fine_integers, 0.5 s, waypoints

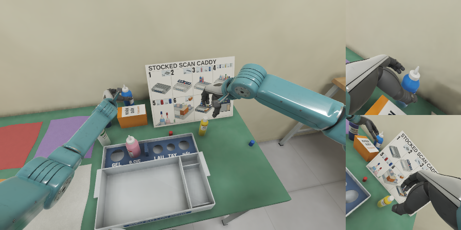R 540 -143 203, 0 0 -100, 94 34 0, 54, tips 15 12 125, 22 82 125, 4 82 126. L 711 247 117, 71 -44 -55, -53 -85 0, 76, tips 15 -1 124, 21 -92 125, 4 -93 125. Base. Head 0 49. Camera 115 0 647, 66 0 -75, 0 -100 0
53958,-14274,20304,18040,25706,5,5449,1465,1220,12473,2162,8173,12541,413,8166,12576,71082,24725,11743,24540,-6990,13277,7649,1493,-88,12447,2089,-9218,12522,402,-9255,12527,0,0,0,-5,8513

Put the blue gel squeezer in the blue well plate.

53939,-14256,20331,17853,25789,-36,5456,1482,1255,12472,2157,8158,12542,415,8116,12579,72443,23736,10067,24536,-7102,13260,7563,1492,-153,12448,2091,-9182,12519,401,-9230,12526,-63,-11,0,-35,8507
